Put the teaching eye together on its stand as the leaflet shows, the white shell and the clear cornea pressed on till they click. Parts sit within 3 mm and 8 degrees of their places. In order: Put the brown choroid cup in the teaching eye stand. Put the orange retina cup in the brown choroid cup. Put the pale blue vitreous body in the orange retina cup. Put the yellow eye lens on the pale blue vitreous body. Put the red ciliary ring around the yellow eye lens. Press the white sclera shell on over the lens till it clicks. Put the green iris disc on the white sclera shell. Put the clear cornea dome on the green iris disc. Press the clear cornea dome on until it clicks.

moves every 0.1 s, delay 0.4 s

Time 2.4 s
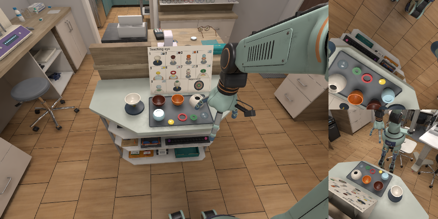C549 R551612332500600500402500480142t500418647i571541647m429541647e553508255

hold
B504501500
B516504500
B530507500
B543511500
B552513500
B556514500
B554513500
B547511499
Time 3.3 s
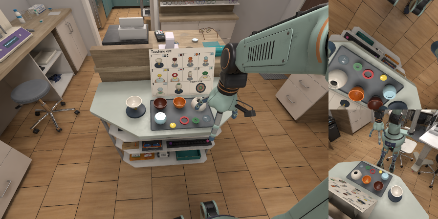C549 R551612332499600501402500480142t500418647i571541647m429541647e553508256

B536509499
B523506500
hold
hold
hold
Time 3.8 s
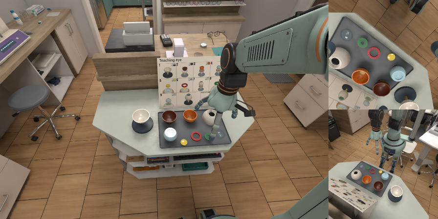C550 R551612332500600500402500480142t500418647i571541647m429541647e553508254

hold
hold
hold
hold
R499501501t500501500i499500500m501500500
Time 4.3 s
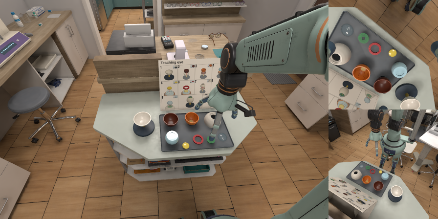C549 R551612332500600501402500480142t500418647i571541647m429541647e553508256

R491509510t500512500i490494500m510494500
R483518520
R477524527t500510499i491495499m509495499
R475527529t500507499i491495499m509495499
R474529530t500506500i490494500m510495500
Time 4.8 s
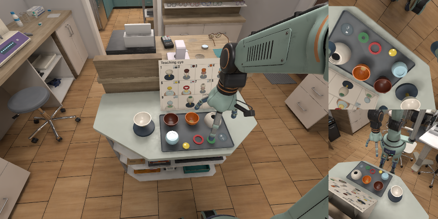C549 R549614334500600500402500480139t500422647i567539647m433539647e553508258

R473528531t500505500i496497500m504497500
R473528531t500506500i496497500m504497500
R473529531t500501500i498499500m502499500
R473529530t500507501i483490499m517490499
R473528530501499500500t500502500i499500500m501499500
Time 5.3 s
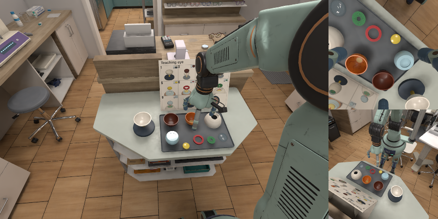C549 R536628349500600500402500480107t500436647i553530647m447531647e548516279

R474527531t500509500i492496500m508495500
R474528530t500500499i507504500m493504500
R478525526t500499500i505503500
R483519521
R490510512
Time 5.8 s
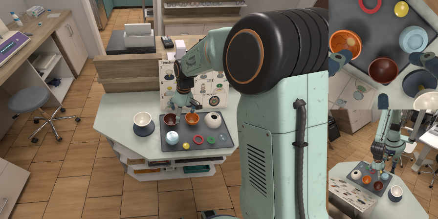C549 R521643366500600500402500479090t500444647i545526647m455525647e540530299

hold
hold
hold
R500512499
R499524498
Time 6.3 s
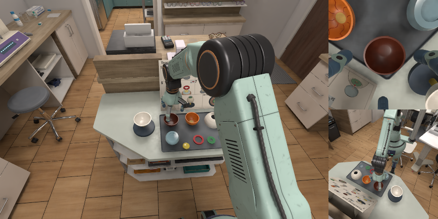C549 R513652375500600500402500479098t500443647i549529647m450528646e535539307

R499528498
R500526498
R500519499
R500512500
R500506500
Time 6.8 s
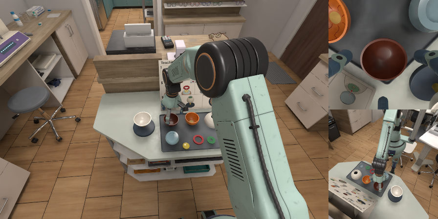C549 R513660374500600500402500479099t500443647i550529647m450528646e535543310

hold
hold
hold
Rt500506500i496498500m505498500
hold
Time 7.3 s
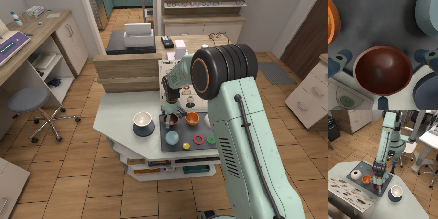C549 R513666374500600500402500479099t500443647i550529647m450528646e534546312

Ri496498500m505498500
Ri496498500m504497500
Ri496497500m504497500
Rt500504500i496497500m504497500
Ri496497500m504498500
Rt500501500i499500500m501500500
Rt500503500i494497500m506497500
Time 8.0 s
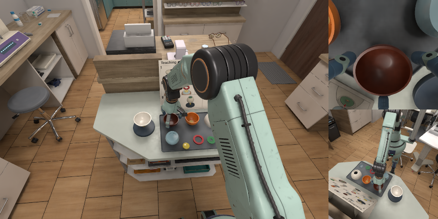C549 R513666374500600500402500479086t500448647i545526647m456525646e534546312

Rt500504499i493496499
R500497500t500505499m507496499
R500491500
R500483500
R500474500m505497500
R498465500
R495457499
R486457498
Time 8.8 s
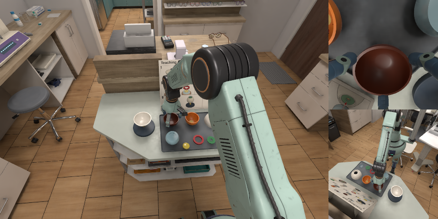C549 R513663374500600500402500479082t500450646i542524647m459524646e534544311

R473464496
R461477495
R454489494
R451497494
R451500494
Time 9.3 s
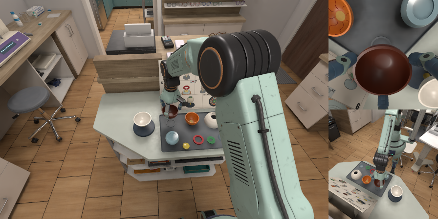C549 R509643374500600501402500479082t500450646i542524646m458524647e534535303

R455503494
R463507495
R475507496
R489504498
hold
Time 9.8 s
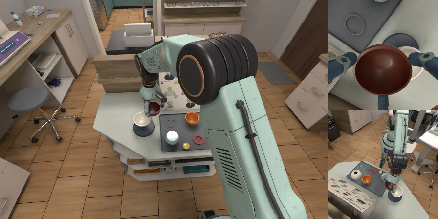C549 R483638370500600500402501479082t500450646i542524646m458524647e522540302

hold
hold
hold
R500508497
R500516495
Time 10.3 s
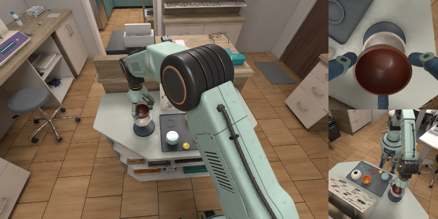C549 R475641369500600500402500479082t500450646i542524646m458524647e519542303

R500520496
R500520499
R500517500
R500513500
R500509500
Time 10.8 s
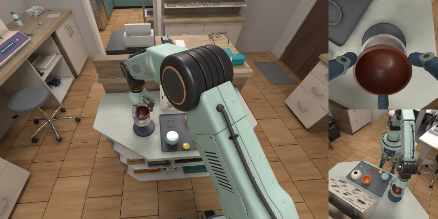C549 R475645367500600500402500479082t500450646i542524646m458524647e518544304

R501506500
hold
hold
hold
Rt500502500i497498500m503498500
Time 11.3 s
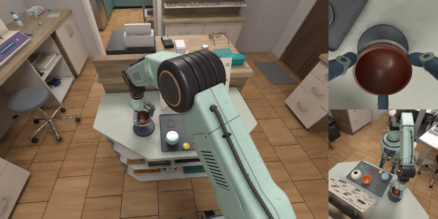C549 R475653367500600500402500479082t500450646i542524646m458524647e517547305

Rt500501500i500500501m500500501
Rt500498500i502501500m498501500
Rt500496500i503502500m497502500
Rt500495500i504502500m496502500
Ri503502500m496502500
Rt500499500
hold
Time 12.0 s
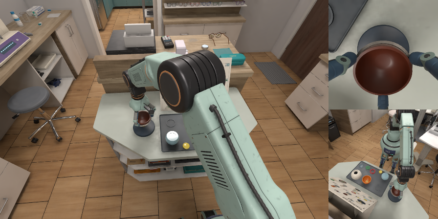C549 R475653367500600500402500479085t500448646i544525647m457525647e517547305

Rm499501499
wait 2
R504483501t500503500i497498500m503498500
R512467502t500506500i494496500m506496500
R529470503t500502500i498498500m503498500
R544486505i501501500m499501500
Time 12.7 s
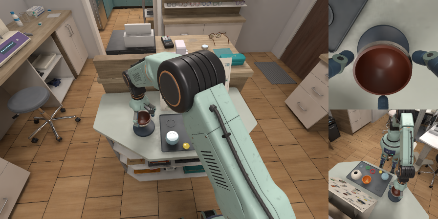C549 R475653367500600500402500479093t500445646i547527647m452527646e517547305

R552501507t500498500
R553510508
R553514507
R553514507
R554515507
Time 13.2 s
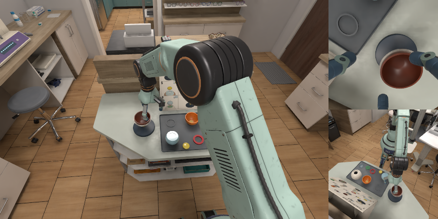C549 R492643370499600501402500479088t500448646i545526647m455526646e527537303

R553515507
R552515507
R551514507
R546512506
R538510505
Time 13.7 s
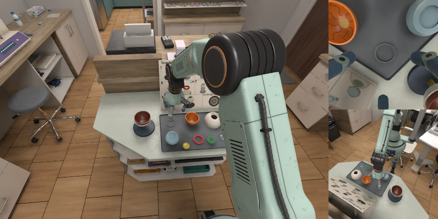C549 R522651374499600500402500479089t500447646i545526647m454526646e540537306

R521506503
R506502501
hold
hold
R500511500
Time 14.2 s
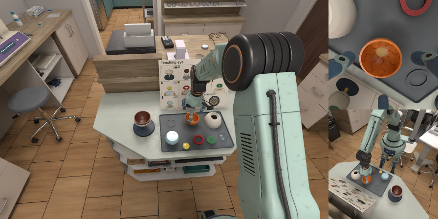C549 R543657377500600500402500479089t500447646i545526647m454526646e549539310

R499521499
R499519499499500500500
R499512500
R500506500
hold
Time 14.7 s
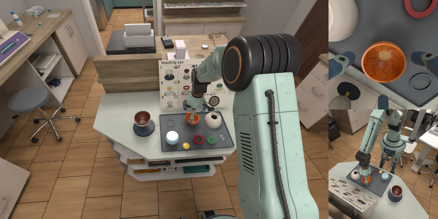C549 R543662377500600500402500479089t500447646i545526647m454526646e548542312

hold
Rt500505500i496497500m505497500
hold
Rt500505500i496497500
Rt500505500i496498500m504498500
Rt500505500i496498500m504498500
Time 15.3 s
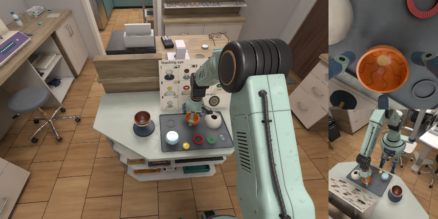C549 R543665377500600500402500479089t500447646i545526647m454526646e548543313

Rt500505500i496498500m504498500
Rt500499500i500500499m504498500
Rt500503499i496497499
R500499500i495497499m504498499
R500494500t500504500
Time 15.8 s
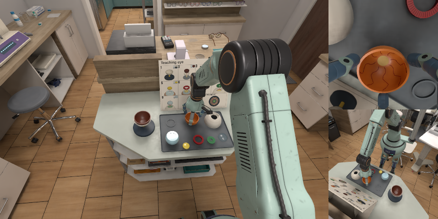C549 R543665377500600500402500479075t500455647i540523647m461523647e548543313

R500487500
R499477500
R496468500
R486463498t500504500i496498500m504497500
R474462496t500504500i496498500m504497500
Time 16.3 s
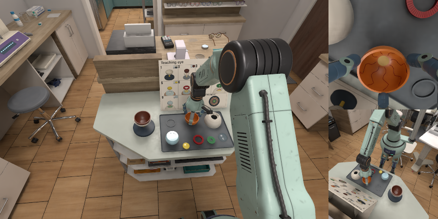C549 R543663376500600500402500479074t500455646i540523646m461522646e548542312

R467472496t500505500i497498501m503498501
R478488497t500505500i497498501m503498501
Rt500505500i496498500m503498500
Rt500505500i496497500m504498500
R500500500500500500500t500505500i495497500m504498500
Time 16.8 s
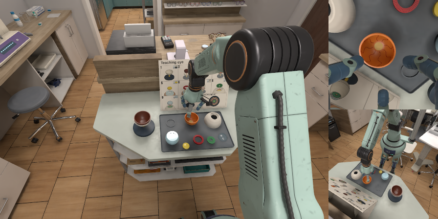C549 R535645375500600500402500479061t500461646i533519646m467519646e545534304

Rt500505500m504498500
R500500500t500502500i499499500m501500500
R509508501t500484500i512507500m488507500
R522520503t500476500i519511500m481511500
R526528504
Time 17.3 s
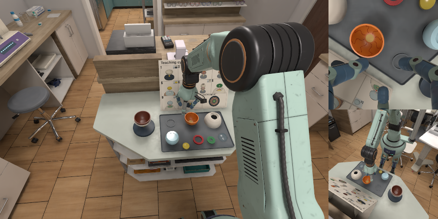C549 R531644375500600500402500479049t500468646i529516647m471516646e544533304

R522532503
R514524501
R506511500
hold
hold
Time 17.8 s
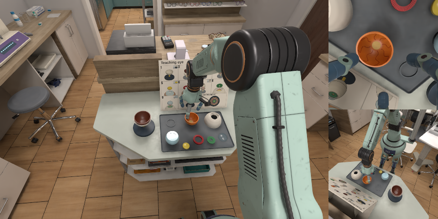C549 R540653376500600500402500479085t500448647i544525647m456525647e547538309

R501510501
R502520501
R502520501
R501513500
R500506500
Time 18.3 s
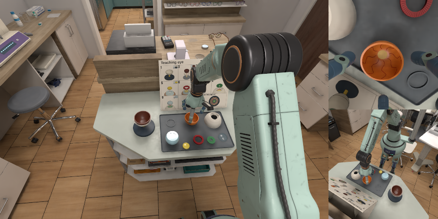C549 R542658376500600500402500479089t500447646i546526647m454527646e548540311

hold
hold
Rt500505500i496498500m505497500
hold
Rt500505500i496498500
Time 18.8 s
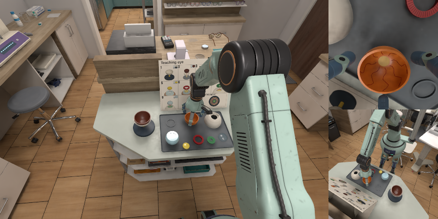C549 R543666377500600500402500479089t500447646i546526647m454527646e548544313

Rt500505500i496498500m504497500
Rt500505500i496498500m504497500
Rt500505500i496497500m504498500
Rt500501500i499499500m501500500
Rt500503499i495497499m504498499
R500499500
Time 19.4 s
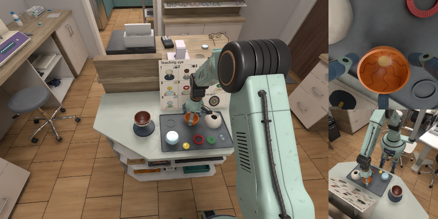C549 R543665377500600500402500479076t500454646i541524647m460523646e548544313

R500494500t500504500m505497500
R500487499
R499477499
R496469500
R486463499
R475462497
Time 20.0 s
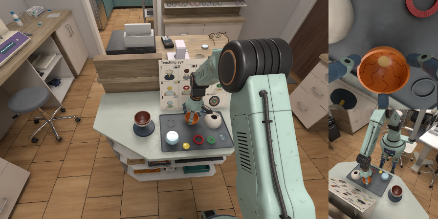C549 R543663376500600500402500479074t500455647i540523646m461522647e548542312

R463469495
R454480494
R451488494
R450490494500500501500
R450491494
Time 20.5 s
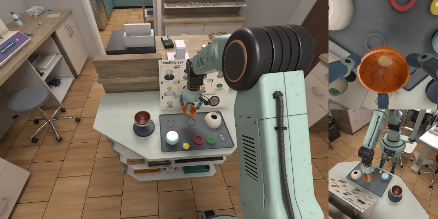C549 R532644375500600500402500479074t500456647i540523646m461522647e544534304

R450491494
R450491494
R450491494
R450493493
R452495493
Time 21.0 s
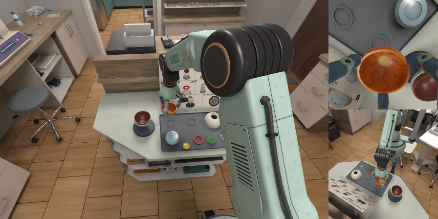C549 R505639371500600500402500479074t500456647i540523646m461522647e533534301

R459503495
R471510497
R485509498
hold
hold
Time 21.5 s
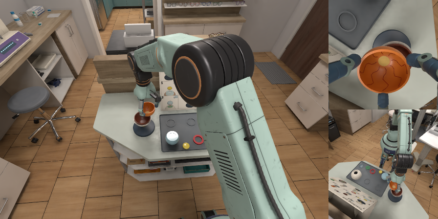C549 R479636368500600500402500479074t500456647i540523646m461522647e522539301

hold
R501508501
R501517501
R501522500
R501521500
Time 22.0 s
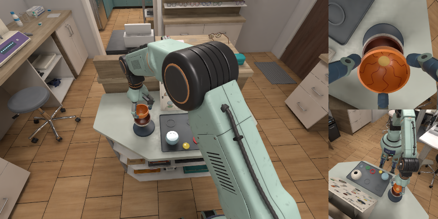C549 R475638367500600500402500479074t500456647i540523646m461522647e520541302

R500517499
R500511500
R500508500
R500506500
R500504500
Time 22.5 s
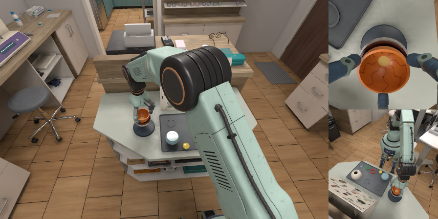C549 R475648367500600500402500479074t500456647i540523646m461522647e518544304

hold
hold
Rt500503499i497499500m503498499
Rt500501500i499500500m501499500
Rt500499500i501500500m499501500
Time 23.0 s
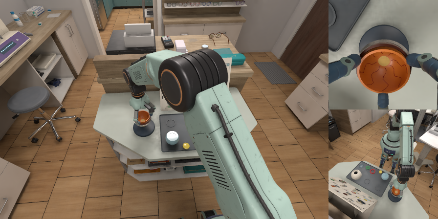C549 R475651368500600500402500479074t500456647i540523646m461522647e518546305

Rt500497500i503501500m497502500
Rt500495500i505502500m496503500
Rt500494500m496502500
Rt500496500i502501500
hold
hold
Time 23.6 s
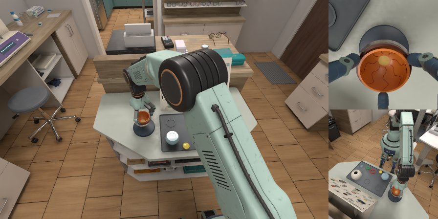C549 R475651368500600500402500479080t500452647i542524647m458524647e518546305

hold
R505487497t500502500i497499500m503499500
R512475493t500504500i495497500m505497500
R524477486t500502500i498499500m502499500
R535487481t500504500i495497500m505497500
R540496479t500501500i500501500m499500500
R541502477i501501500m499501500
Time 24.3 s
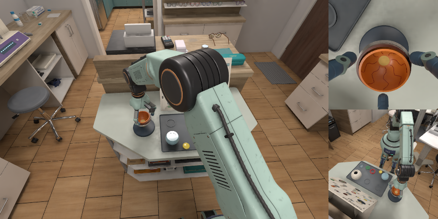C549 R477647367500600500402500479083t500450647i543525647m457525647e520541302

R541504477
R541506477i501500500
R538512479
R534518482
R523523488
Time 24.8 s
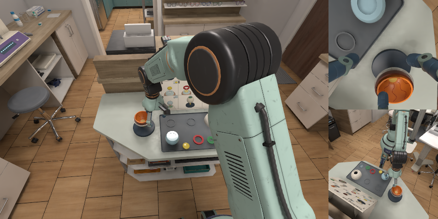C549 R496643356499600500402499479078t500453647i541524647m459523647e532528294

R512524493
R505516497
hold
hold
hold
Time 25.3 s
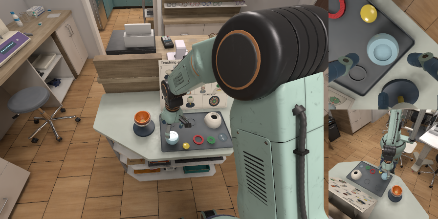C549 R513653347499600500402499479079t500453647i541524647m459524647e537526293

R499509499
R500518498
R500521498
R500519499
R500513500
